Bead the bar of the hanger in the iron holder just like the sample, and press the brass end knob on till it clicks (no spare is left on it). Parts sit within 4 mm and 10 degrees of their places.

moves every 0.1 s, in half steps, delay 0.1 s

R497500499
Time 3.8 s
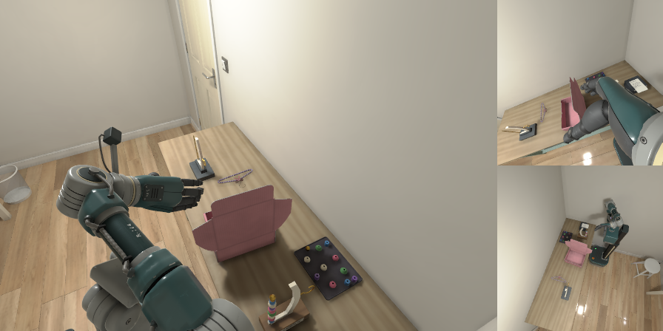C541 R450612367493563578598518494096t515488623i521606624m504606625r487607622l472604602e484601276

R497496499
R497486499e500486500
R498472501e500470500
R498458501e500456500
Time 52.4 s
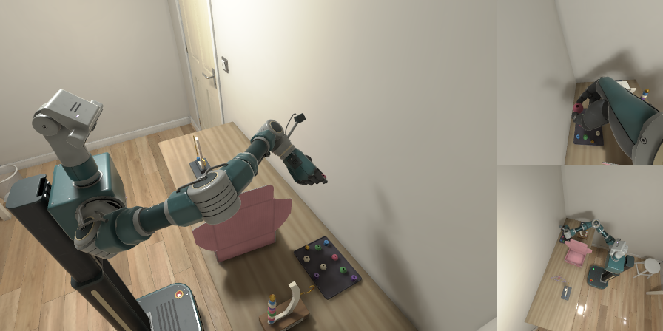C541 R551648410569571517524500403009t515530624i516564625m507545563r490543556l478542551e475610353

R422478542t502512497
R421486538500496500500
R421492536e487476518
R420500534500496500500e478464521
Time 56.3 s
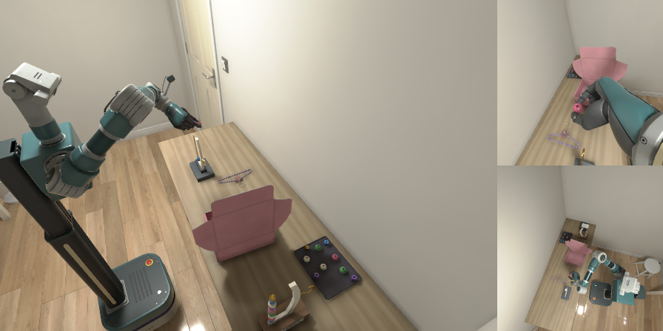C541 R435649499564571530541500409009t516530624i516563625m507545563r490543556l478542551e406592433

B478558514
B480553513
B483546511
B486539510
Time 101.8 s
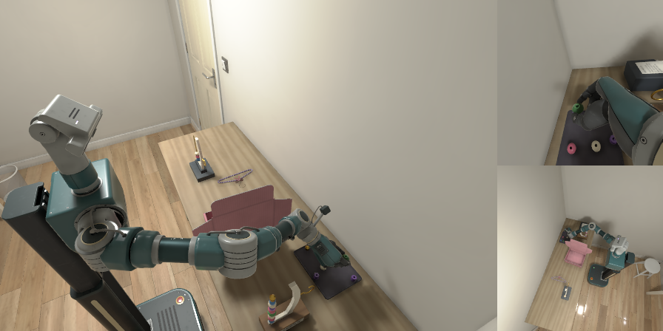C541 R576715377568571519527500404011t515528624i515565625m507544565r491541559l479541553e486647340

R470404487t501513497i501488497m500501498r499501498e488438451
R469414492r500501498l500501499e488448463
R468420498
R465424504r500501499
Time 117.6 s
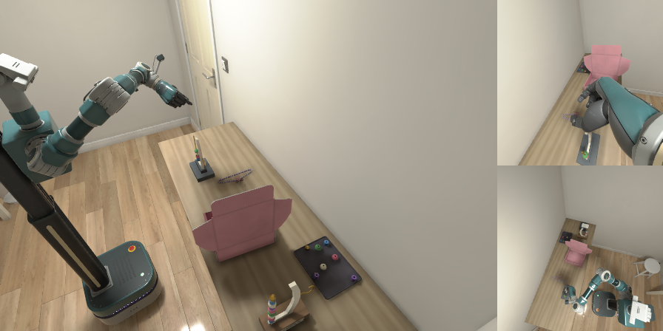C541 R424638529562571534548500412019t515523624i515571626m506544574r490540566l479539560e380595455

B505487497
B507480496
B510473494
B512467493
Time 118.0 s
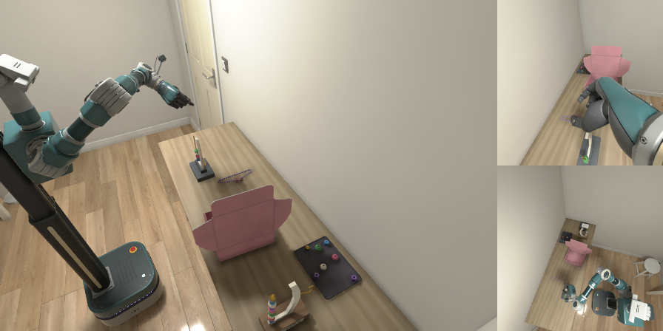C541 R429638524563571533547499412019t515523624i515571626m506544574r490540566l479539560e386595449

B515461491
B517456491
B518451490
B519447489
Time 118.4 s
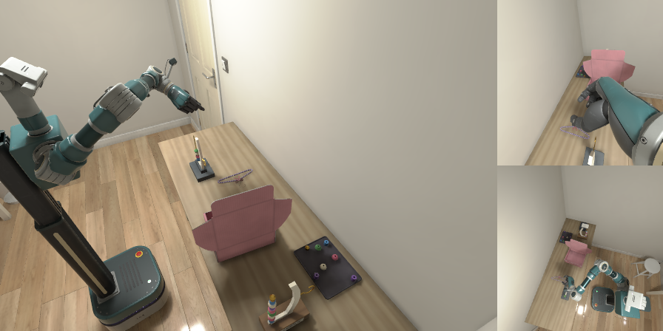C541 R442638513563571532545500411019t515523624i515571626m506544574r490540566l479539560e396595440

B521443488
B522441487
B522439487
B522438487
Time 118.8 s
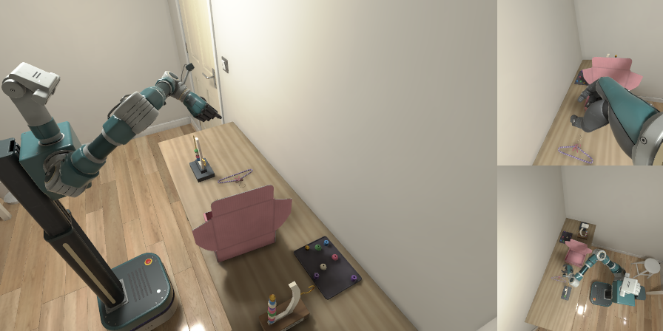C541 R463638494564571530542500409019t515523624i515571626m506544574r490540566l479539560e415595422

B523437487
B523438487
B522440487
B521442488
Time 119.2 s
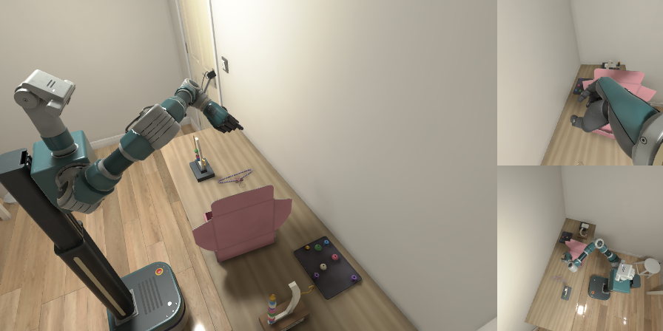C541 R486638472565571527539500408019t515523624i515571626m506544574r490540566l479539560e435595402

B520445489
B519448490
B517453490
B515458491
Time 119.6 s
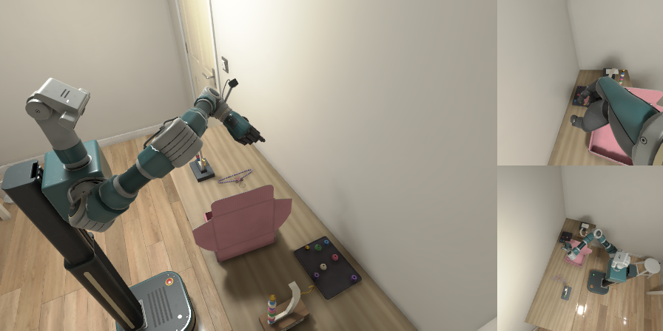C541 R506638451566571525536500407019t515523624i515571626m506544574r490540566l479539560e453595383

B513464492
B512470494
B509476495
B507483496
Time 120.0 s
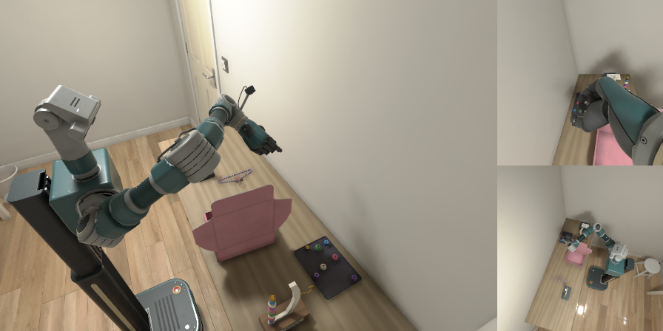C541 R519638437567571524534500406019t515523624i515571626m506544574r490540566l479539560e464595370

B504490498
hold
hold
hold
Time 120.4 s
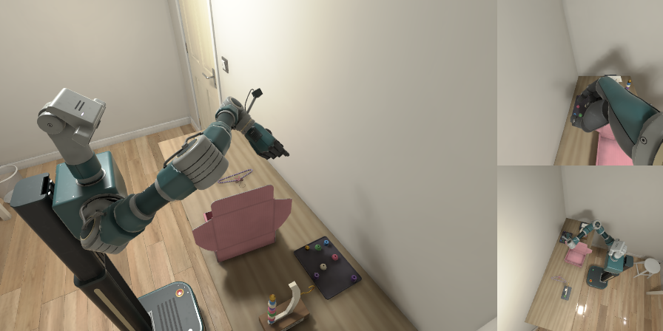C541 R523638432567571523533500406019t515523624i515571626m506544574r490540566l479539560e468595366

hold
hold
hold
hold
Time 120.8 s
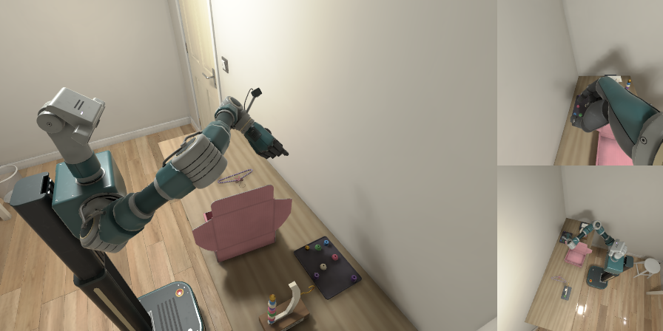C541 R523638433567571523533500406019t515523624i515571626m506544574r490540566l479539560e468595366

hold
R514514480
R533530455500498500500
R552544428498492502500
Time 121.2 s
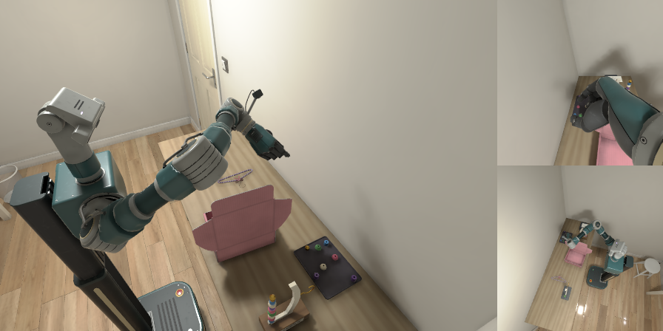C541 R526641429567571523534500406019t515523624i515571626m506544574r490540566l479539560e469597362

R560548420497486504500
R562552416497484504500
R560552418497486504500
R557552423498486502500
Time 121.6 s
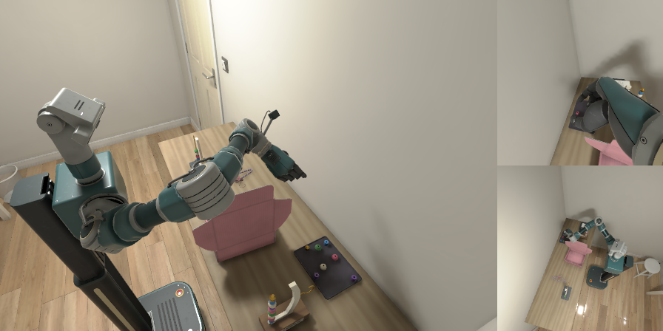C541 R537650414563573528542499409019t515523624i515571626m506544574r490540566l479539560e472601349

R554550429498486502500
R548548438498488502500e508548434
R543546443498490502500e508550445
R539550452500490502500
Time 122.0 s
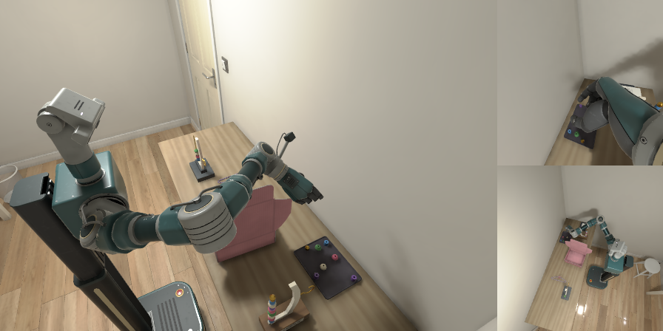C541 R548660401559574532549499413019t515523624i515571626m506544574r490540566l479539560e474609335

R536554458500490502500
R531556463498490502500
R531560467498490502500e506552471
R527564473498490502500e508556477
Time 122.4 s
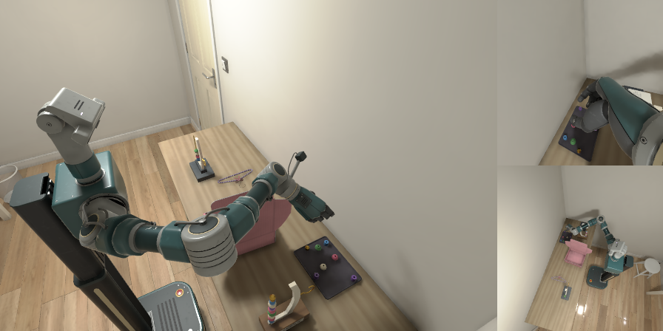C541 R556671393555575536556499417019t515523624i515571626m506544574r490540566l479539560e475617327

R526568478500490502500e507550483
R523568486500490502500e507534495
R520574492500490502500e508532501
R517578497498488502500e511534508
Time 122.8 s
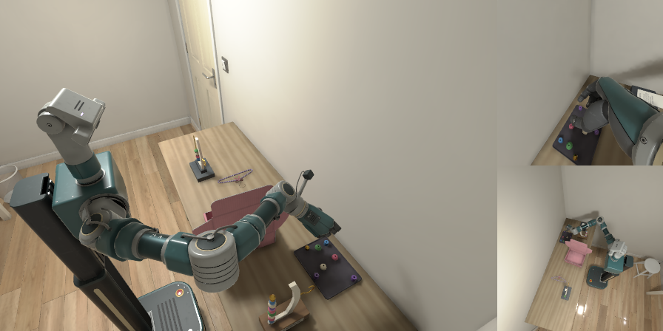C541 R562685389551577539561499421019t515523624i515571626m506544574r490540566l479539560e476626324

R514584501498488502500e512538512
R515594505498488502500e513540519
R515604509498486502500
R516612513497484504500
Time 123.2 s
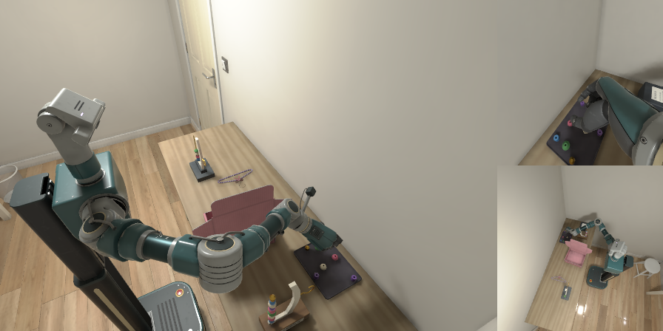C541 R566703389547578542568499426019t515523624i515571626m506544574r490540566l479539560e479633326

R516614511497484504500
R516612513498484502500
R516606511498486502500
R516588513
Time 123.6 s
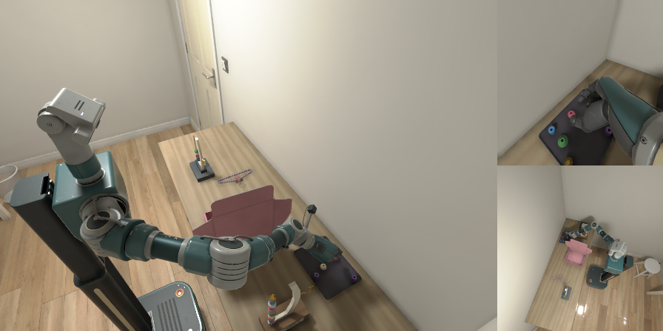C541 R569726392540579546575500434019t515523624i515571626m506544574r490540566l479539560e482645333

R516564513
R508532510
R502510502
hold
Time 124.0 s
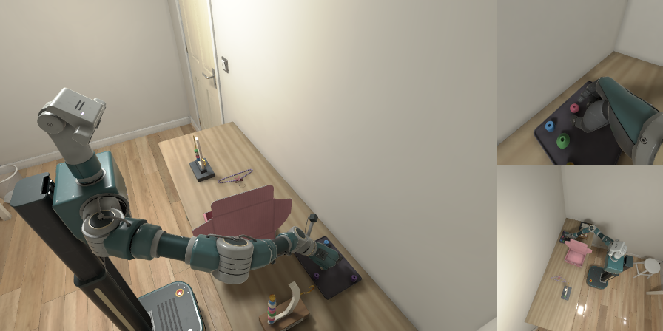C541 R572738394539580546577500436019t515523624i515571626m506544574r490540566l479539560e483655341

hold
hold
R511510504e501508525
R523522506
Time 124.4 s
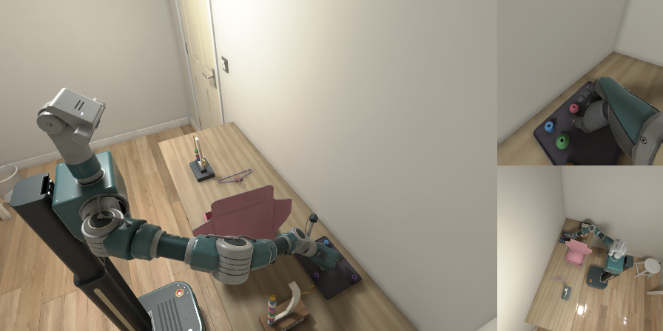C541 R572738393539580546577500436019t515523624i515571626m506544574r490540566l479539560e483655341

R521532508500498500500
R511532504t500503500i500496500
R502522500t500505500i500494500
R498510500t500505500i500494500
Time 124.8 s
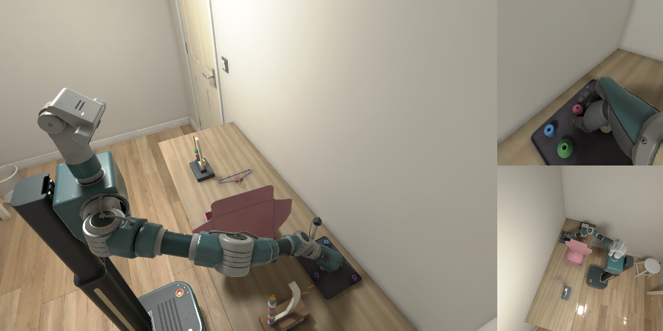C541 R577744395538580547577500437017t515524624i515569626m506544574r490540566l479539560e483659347

R496502499t500505500i500494500
Rt500504500i500495500
Rt500501499i500497499
Rt501506498i501493497m500500499r500500499l500500499
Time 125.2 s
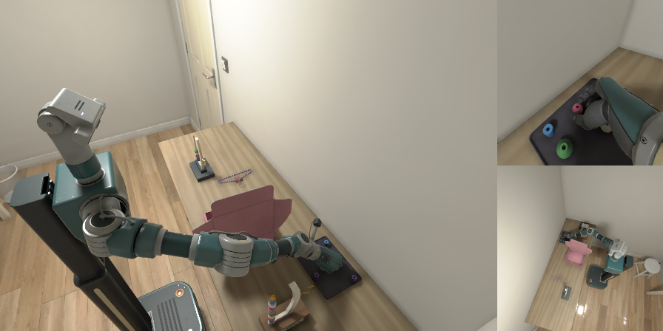C541 R577745394538580547577500436010t515528625i515564626m506544574r490540566l479539560e483661348

Rt501511497i502488496m500500497r500500497l500500497
Rt501514496i502488496l501500497
Rm500500497r500500497
R496496501i501489497m500500497r500500497l501501498
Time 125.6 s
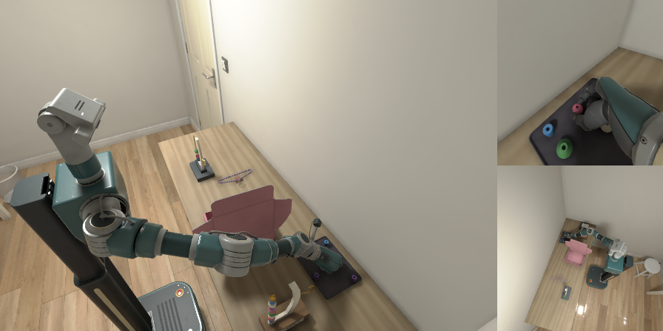C541 R577746394538580547577500436009t515529624i516562625m506544571r490540563l479539557e483661348

Rt501512497m500500497l500500498
Rm500500497r500500497l500500498
R496498499m500500497r500500497l500500498
hold
Rm500500497r500501497l500501498
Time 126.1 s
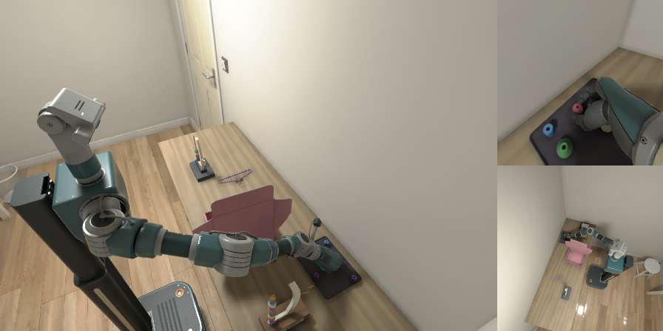C541 R576745394538580547577500436009t515529624i515563625m506544567r490540559l479540554e483661348

R496484501
R496460501m500500497l500501498
R498428502
R499402506m500501498r499501499l500501499e502454466
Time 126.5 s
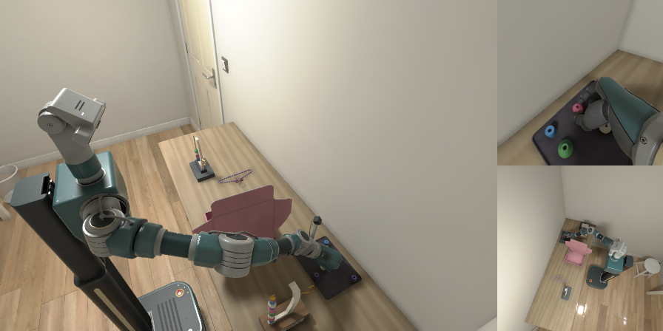C541 R576741394538580546577500436009t515529624i515563625m507544564r490541557l478541552e483659346

R500386510
R499382514
R499382516500504500500r500502499
R499382516500510500500
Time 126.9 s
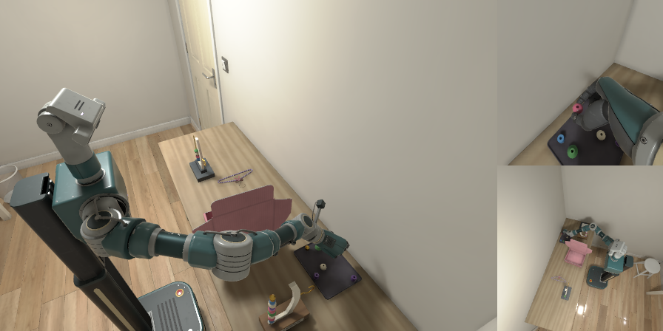C541 R577719396539580546577500436010t515529624i515563625m507545563r490542556l478542551e483647339

R499386518500514500500
R497396518500514500500
R494410519500512500500e501458518
R492420523500512500500
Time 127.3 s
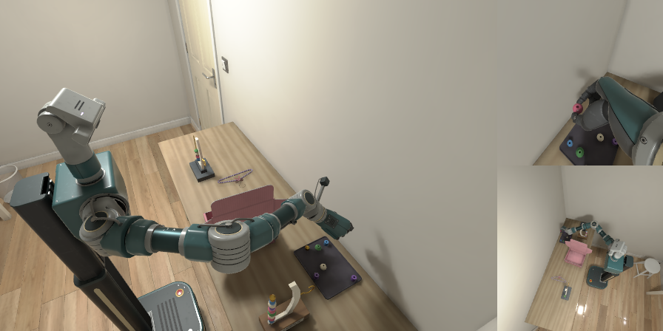C541 R577697399543580543571500430010t515529624i515563625m507545563r490543555l478542551e482637339

R487428528500510500500
R482434531500510500500
R479440535500510500500
R475444538500510500500
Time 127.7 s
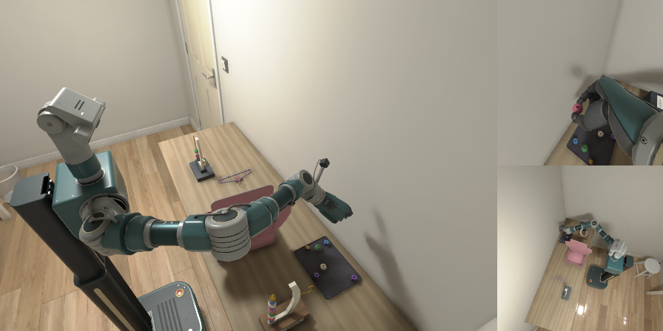C541 R575683404545580540566500425010t515529624i515563625m507545563r490543555l478542551e482629342

R472452542500510500500
R467458547500510500500
R462464552500510500500
R459468557500510500500
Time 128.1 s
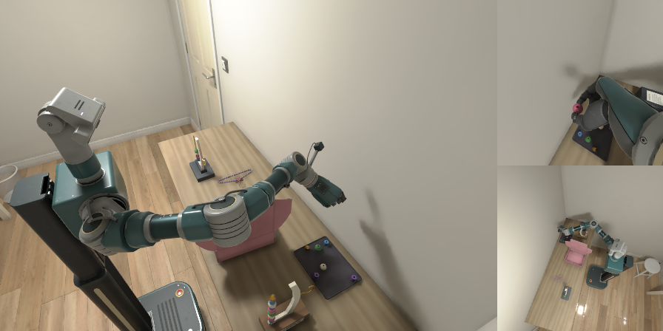C541 R570674413548580536560500420010t515529624i515563625m507545563r490543555l478542551e482625348

R454476561500510500500
R451482564500510500500
R447486565500510500500
R443488567500512500500e492488564
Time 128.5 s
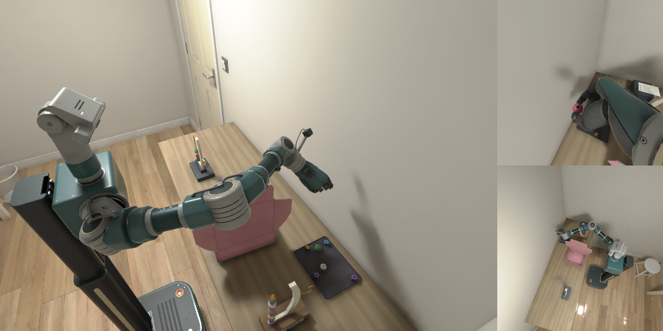C541 R561670424550580533555500416010t515529624i515563625m507545563r490543555l478542551e481621357

R437492564500512500500
R434494559500512500500
R434496551500510500500
R433498544500510500500
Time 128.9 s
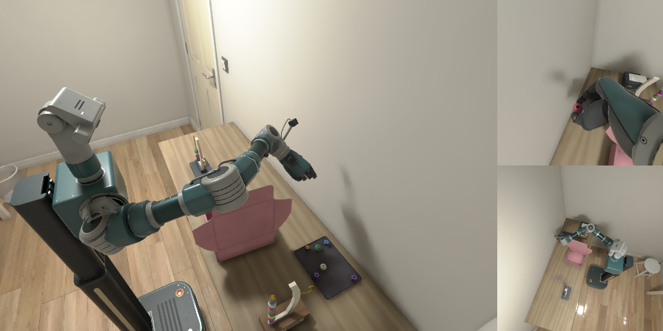C541 R549669436553580529548500412010t515529624i515563625m507545563r490543555l478542551e480619368

R432502536500510500500e488490543
R430504528500510500500e487486534
R429506519500510500500
R429506511500510500500
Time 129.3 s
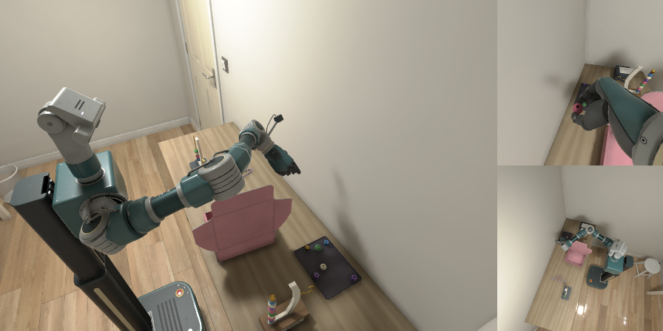C541 R536669443555580525542500409010t515529624i515563625m507545563r490543555l478542551e477616376

R426512503500510500500
R421514496500512500500
R410518489500510502500
R397520485500508502500t500512497i502488496
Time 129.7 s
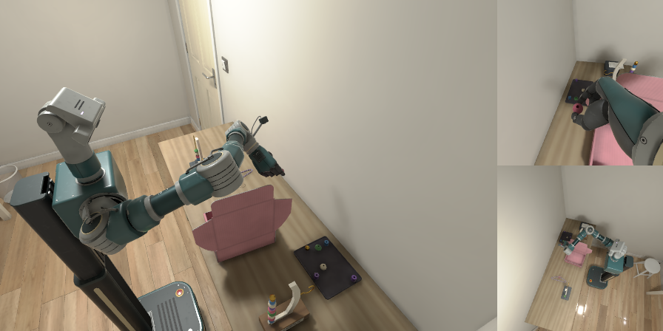C541 R521672442557580521534500406010t515529624i515563625m507545563r490543555l478542551e476615378

R394522480
R402522482e493488503
R427516486e493486507
R462508495
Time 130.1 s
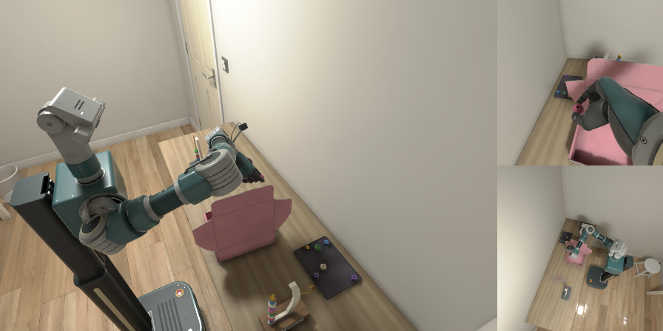C541 R502676438557580520533500405010t514529624i515562625m507545563r490543555l478542551e476614377

R488502498
hold
hold
hold
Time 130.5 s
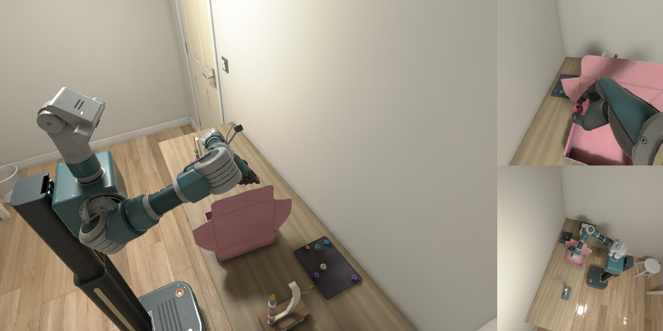C541 R499677438557580520532500405010t514529624i515562625m507545563r490543555l478542551e475613378

B498504501
B496512503
B492522505
B489530507
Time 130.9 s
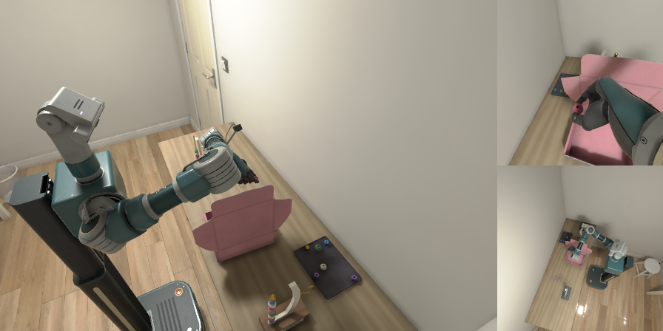C541 R498677440556580520533501406010t514529624i515562625m507545563r490543555l478542551e474613379

B485538508
B482546510
B479553511
B477558513
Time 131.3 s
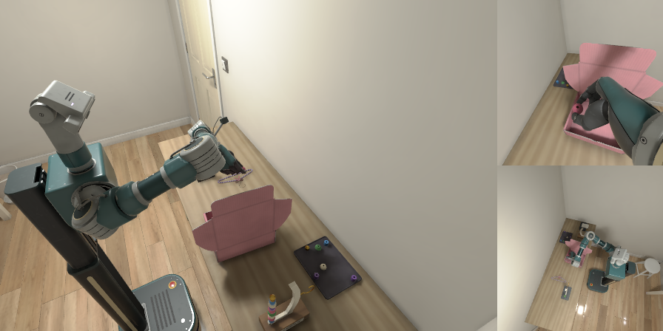C541 R483677455556580521535500406010t514529624i515562625m507545563r490543555l478542551e463613392

B476562514
B474566515
B473569516
B472571516
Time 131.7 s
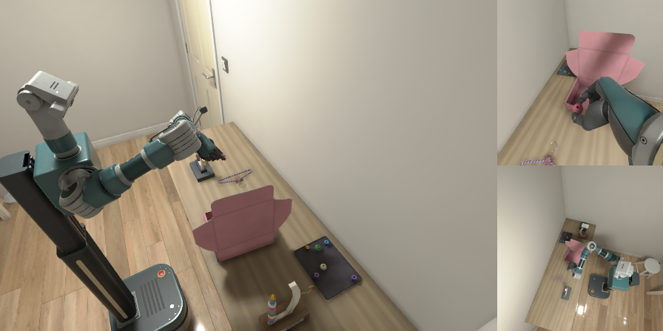C541 R461677478555580523539500408010t514529624i515562625m507545563r490543555l478542551e443613413

B472571516
B473570516
B473568516
B475565515
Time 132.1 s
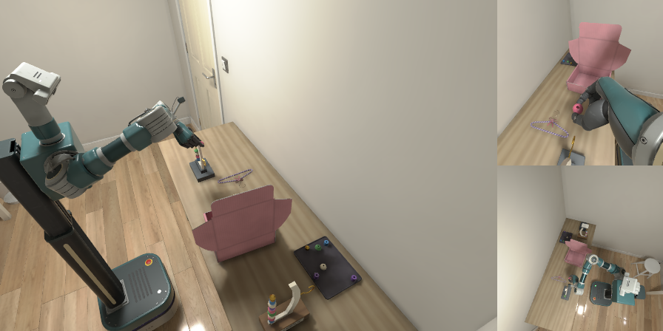C541 R430677505554580526543500410010t514529624i515562625m507545563r490543555l478542551e414613443

B476561514
B479556512
B481549511
B484542509
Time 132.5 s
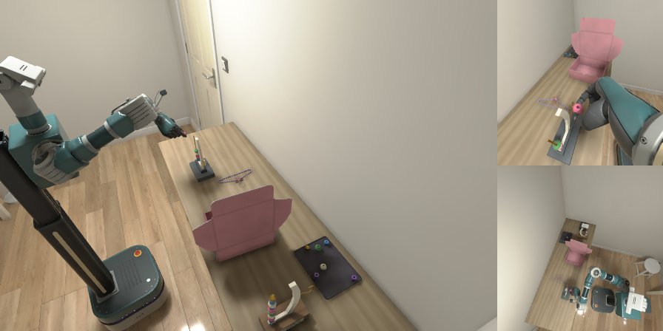C541 R410677522553580528546500411010t514529624i515562625m507545563r490543555l478542551e398613457

B486534508
B490526506
B493517504
B497508502
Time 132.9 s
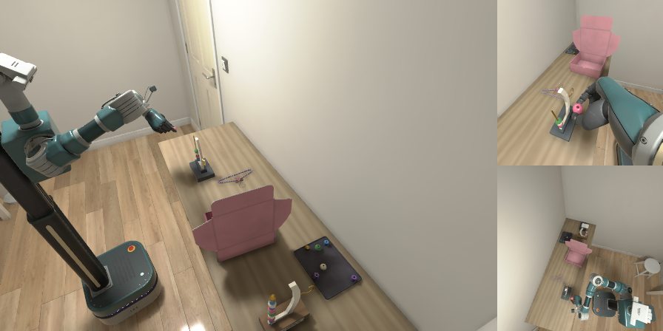C541 R397676533553580529548500412010t514529624i515562625m507545563r490543555l478542551e385613468

hold
Rt502513496i502489497
hold
R496498500
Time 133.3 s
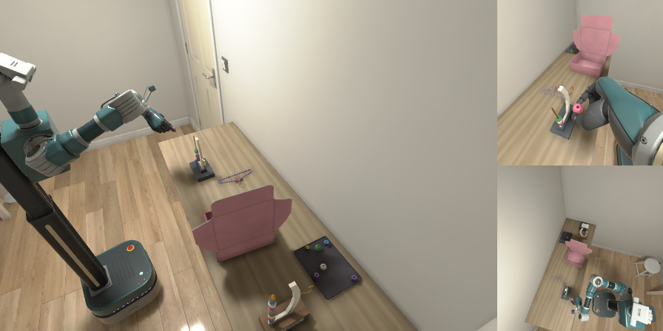C541 R397677533552580529548500412009t515529624i516563625m507545563r490543555l478542551e383613470

hold
hold
hold
hold
R512514507
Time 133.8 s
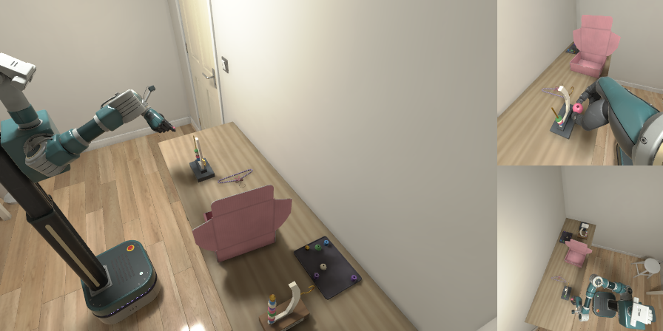C541 R396677533552580529548500412009t515530624i516563625m507545563r490543555l478542551e383613470

R529532515
R543546522
R546548526501502498500
R539540521
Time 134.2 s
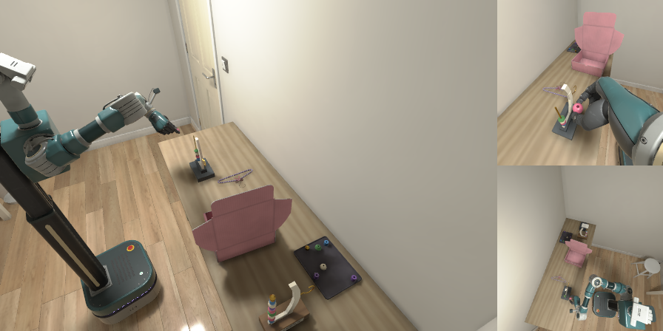C541 R402682536552580529548500412009t515530624i516563625m507545563r490543555l478542551e384616472

R527530514
R512514507
hold
R497498501
